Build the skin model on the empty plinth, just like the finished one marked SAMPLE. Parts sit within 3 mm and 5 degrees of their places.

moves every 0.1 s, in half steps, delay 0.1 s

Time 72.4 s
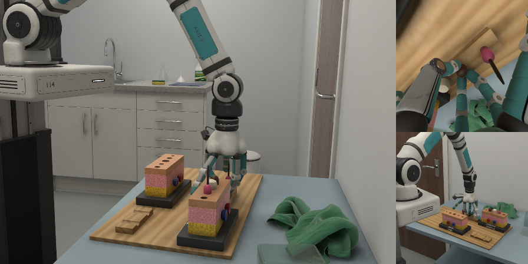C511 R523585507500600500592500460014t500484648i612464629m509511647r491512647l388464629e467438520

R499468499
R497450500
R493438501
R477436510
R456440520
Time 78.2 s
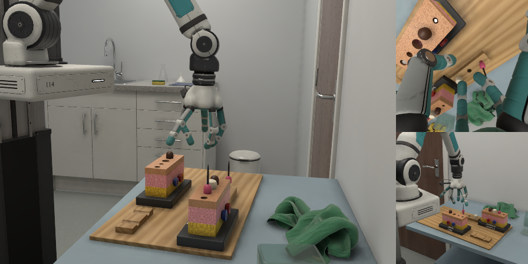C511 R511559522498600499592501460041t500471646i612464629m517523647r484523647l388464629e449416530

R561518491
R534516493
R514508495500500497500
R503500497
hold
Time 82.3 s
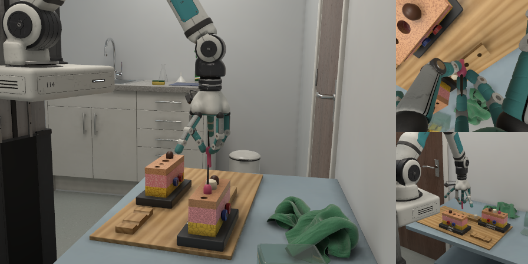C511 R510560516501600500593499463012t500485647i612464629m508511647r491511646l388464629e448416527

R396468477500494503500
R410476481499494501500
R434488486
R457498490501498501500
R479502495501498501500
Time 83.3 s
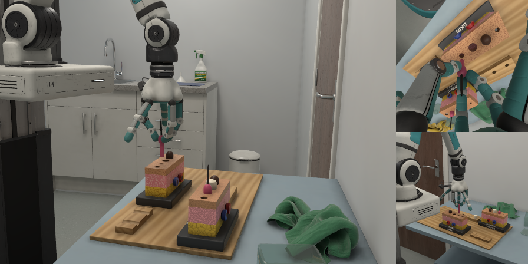C511 R482554510499600501595501469012t500485647i612464629m508511647r491511646l388464629e430405525

R499514499505500503500
R496512498
R496514498
hold
R499502499
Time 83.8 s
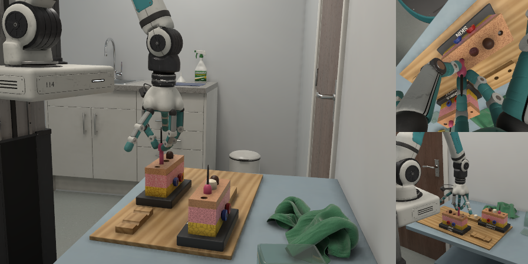C511 R482559510497600505595505469012t500485647i612464629m508511647r491511646l388464629e435408523

hold
hold
R497510500
R497522500
R497528500
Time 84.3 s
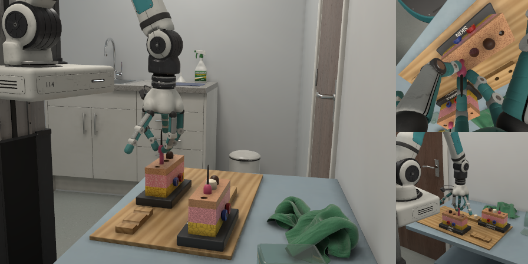C511 R482560510497600505595504469012t500485647i612464629m508511647r491511646l388464629e436409522

R497528500
R497522500
R497514500
R497506500
hold
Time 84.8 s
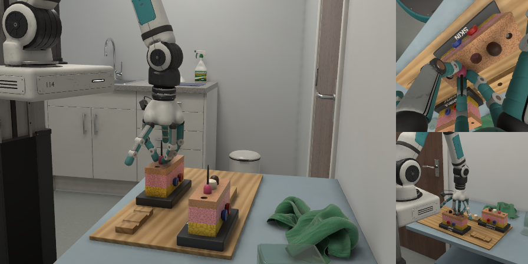C511 R482567510497600505595505469012t500485647i612464629m508511647r491511646l388464629e442413521

hold
Rt500489500m505506500r495506500
Rt500489498
Rt500489498m505506500r495506500
Rt500491499m505507500r495508500
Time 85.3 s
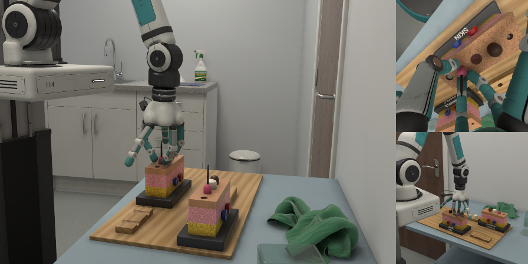C511 R482567510497600505595505469022t500478647i612464629m511514646r489514646l388464629e442413521

Rt500497501r498504501
Rt500500501
hold
hold
Rt500501500
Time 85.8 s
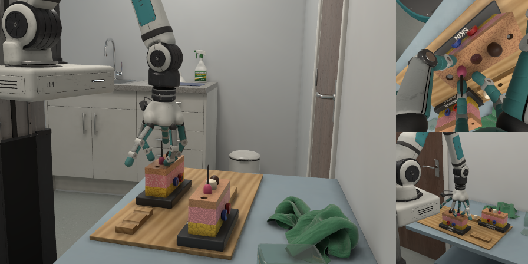C511 R482567510497600505595505469036t500473646i612464629m516521646r485520647l388464629e442413521

hold
Rr501500500
hold
R497496500
R497484500
R497466500
R497442500
R500422497
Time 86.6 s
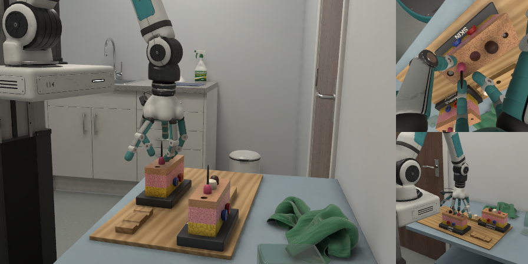C511 R482562510497600505595504469035t500474646i612464629m516521647r486520647l388464629e439411522

R507424493
R518442490500502500500
R542478481497506500500
R564510472497508500500
R578540468497508500500
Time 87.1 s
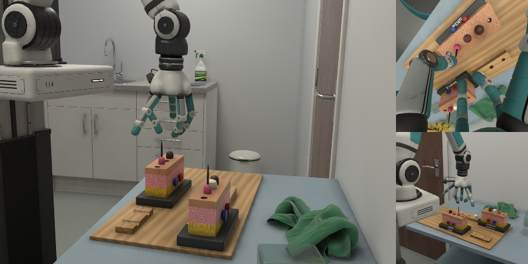C511 R489549508497600504594504466035t500474646i612464629m516521646r486520647l388464629e430405525

R586558464497510497500
R584570465496510496500
R578574465496508496500
R570572470497508497500
R558566475497508497500
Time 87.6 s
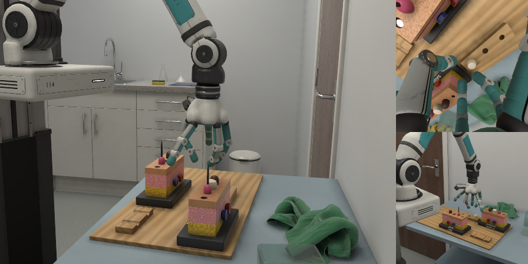C511 R512566498499600501591502459035t500474646i612464629m516521646r486520647l388464629e451421517

R538550482
R522532488497502497500
R509514495
hold
R497498500
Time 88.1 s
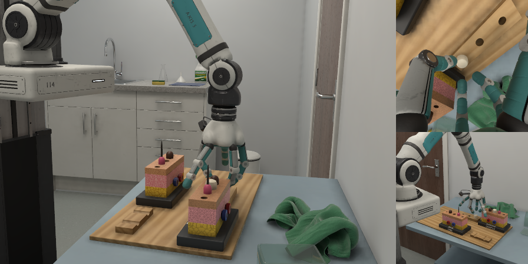C511 R520577495500600500590500456035t500474646i612464629m516521646r486520647l388464629e461432514

hold
R499500499
R499514499
R496530498
R496536498
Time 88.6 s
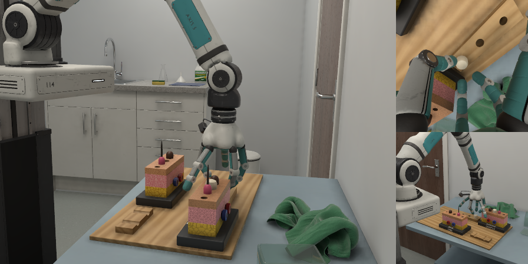C511 R520579495500600500590500456035t500474646i612464629m516521647r486520647l388464629e462433514

R497534500
R497520500
R497506500
hold
hold
Rt500508500m495494500r503495500
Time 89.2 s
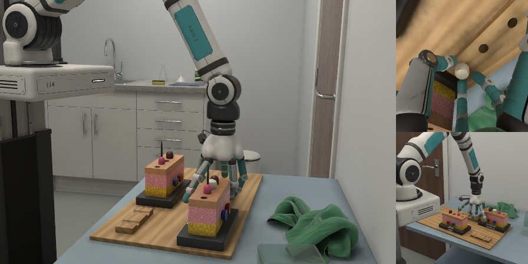C511 R520585495500600500590500456035t500474646i612464629m516521646r486520647l388464629e465438513

hold
hold
hold
Rm499498500
Rt500502500m498497499r502498499
Rt500503500m497496499r503497499
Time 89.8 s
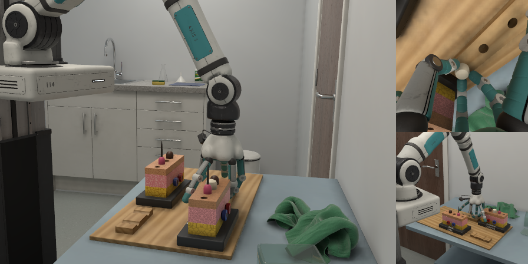C511 R520585495500600500590500456023t500481647i612464629m512516647r488516647l388464629e465438513

Rt500504499m497496498r503496498
Rt500505498m496495498r504496498
Rr504496497
Rt500506497m496495497
hold
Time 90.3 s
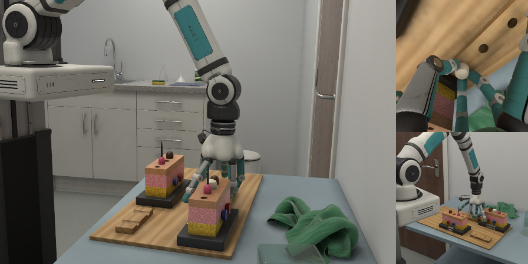C511 R520585495500600500590500456021t500481647i612464629m511515647r489515647l388464629e465438513

R497496500
R499484499
R499466499
R497446500
R490432504
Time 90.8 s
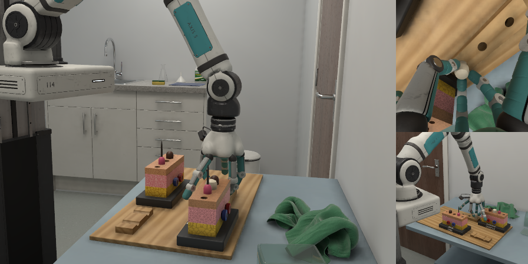C511 R520582495500600500590500456020t500481647i612464629m511515647r489515647l388464629e463436513

R472430514500498500500
R452434530500494500500
R430436544500492500500
R413440553500490500500
R406446557501490501500
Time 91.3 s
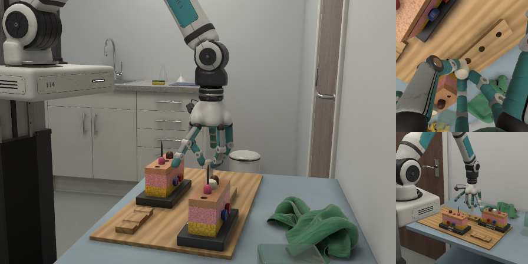C511 R510564501500600499591499459020t500481647i612464629m511515647r489515647l388464629e451420519

R406456560501490501500
R415474555501490501500
R425494545501492501500
R450512528501494501500
R475520514
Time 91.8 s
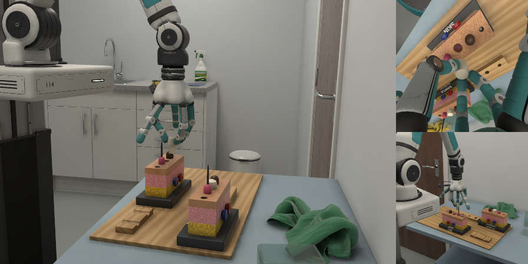C511 R487555516500600500594500467020t500481647i612464629m511515647r489515647l388464629e433407528

R490516504
hold
R499498499
hold
hold
R499504499
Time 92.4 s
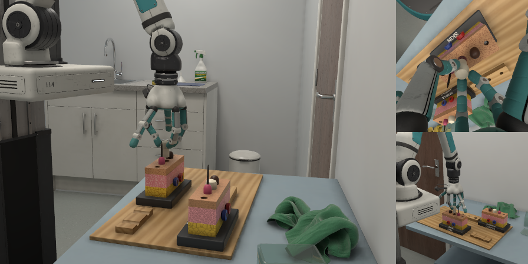C511 R484559518500600500595500468020t500481647i612464629m511515647r489515647l388464629e435407528

R500512497503500500500
R500516497
R499516499
R497508500
Rt500501499m500501500r500501501
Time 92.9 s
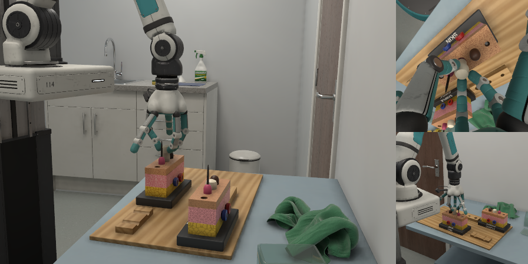C511 R485562518499600501595501468020t500481647i612464629m511514647r489514646l388464629e438409527

hold
Rt500502498m501502500r500502501
Rt500504497
R497486500m500499499r500499499
R494476500t500504498m499497499r501497498
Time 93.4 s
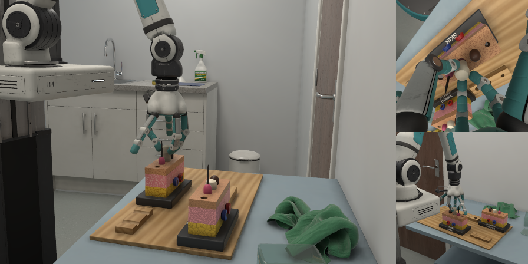C511 R485562518500600501595501468023t500482646i612464629m512517647r489517648l388464629e438409527

R494480500
hold
hold
hold
R497502500501500501500
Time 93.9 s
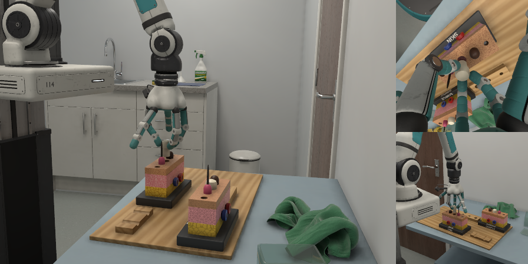C511 R484559518500600501595501468022t500482645i612464629m512516647r489516647l388464629e435408527

R496508501503500500500
R496508501
R494506500
R497508500
R497512500
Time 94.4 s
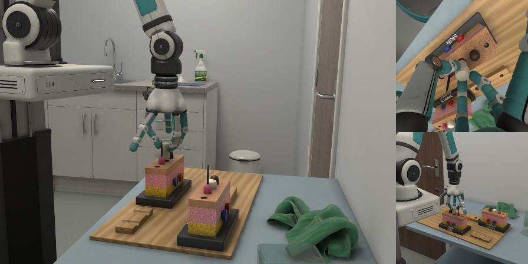C511 R484561518499600502595501468022t500482645i612464629m512516647r489516647l388464629e437409527

R499508499
hold
hold
hold
R497506500
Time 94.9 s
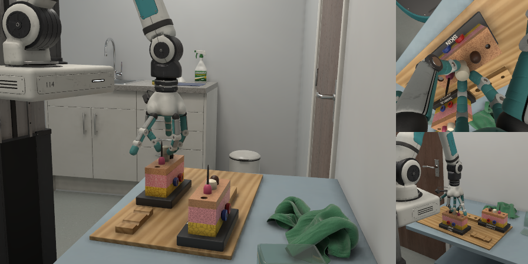C511 R484563518499600502595501468022t500482645i612464629m512516647r489516647l388464629e438410526

R497514500
R497516500
R496514498
R496512498
R497508500
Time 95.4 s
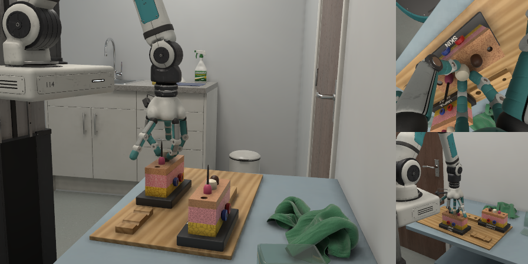C511 R484566518499600502595501468022t500482645i612464629m512516647r489516647l388464629e441411526

R497504500
hold
hold
hold
Rt500486500m505506500r495506500
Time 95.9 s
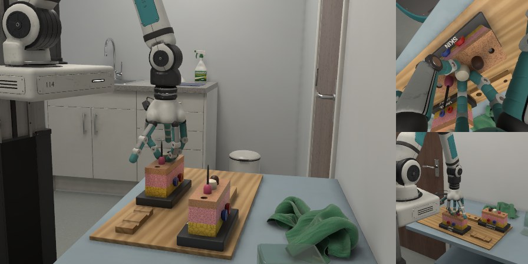C511 R484567518499600502595501468022t500482645i612464629m512516647r489516647l388464629e442412526

R497498500501500501500t500487499m505506499r495506499
Rt500488498m504506499r496506499
Rt500481501m505507500r495507500
Rt500477502m506509501r495507501
Rt500475502m507510502
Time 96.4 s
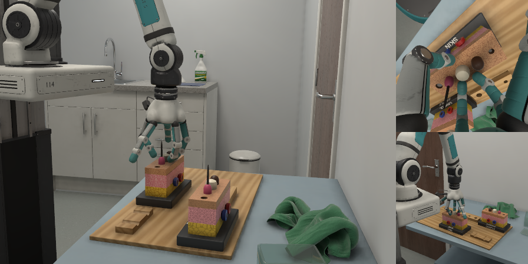C511 R484567518499600503595502468043t500466644i612464629m516522646r484523646l388464629e442412526

Rm507510501
Rm507510501
Rm507510500
Rt500499500m507510500
Rm507510499
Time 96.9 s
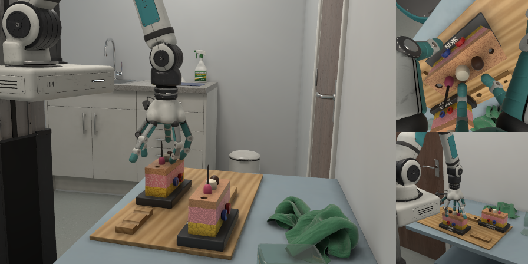C511 R484567518499600503595502468076t500442646i612464629m527537648r480528647l388464629e442412525

Rm506508499
R499496499
R499484499
R497466500
R496440498
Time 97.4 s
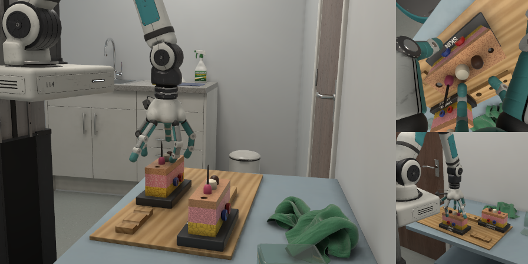C511 R484566518499600503595502468085t500441646i612464629m534547647r480528647l388464629e441412526

R496422498499500499500
R487420501
R477430504
R458438508499500501500
R446444508497500500500
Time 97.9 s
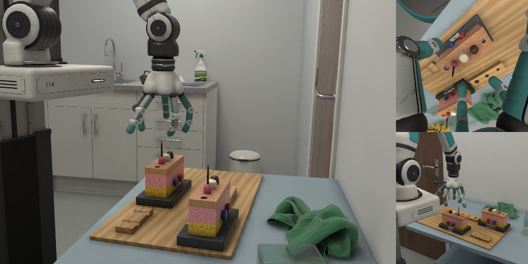C511 R482548519500600502595501468085t500441646i612464629m535548647r480528647l388464629e424402530

R449466508
R464488505
R483498502499500501500
hold
R499500499500500500500
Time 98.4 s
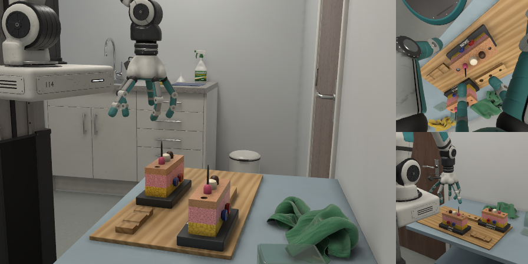C511 R471540521500600500595500468085t500441646i612464629m535548647r480528647l388464629e409398533

hold
hold
R499498499
hold
hold
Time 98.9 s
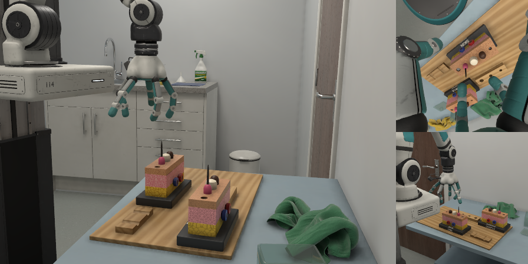C511 R471541521500600500595500468085t500441646i612464629m535548647r480528647l388464629e409398533

hold
hold
hold
hold
hold
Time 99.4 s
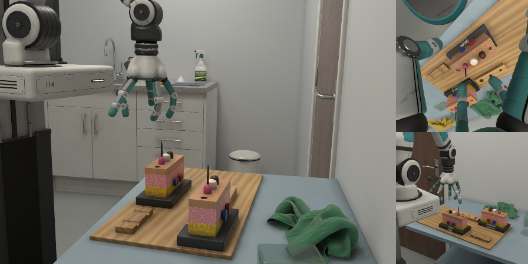C511 R471541521500600500595500468085t500441646i612464629m535548647r480528647l388464629e409398533

done
